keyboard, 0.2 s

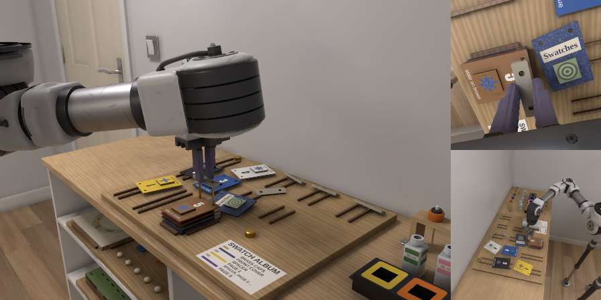R -53 335 830, 0 100 0, 77 0 63, 17. Base. Camera 448, -1 32 95, 100 2 0

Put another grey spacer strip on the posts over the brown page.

> f5 x17
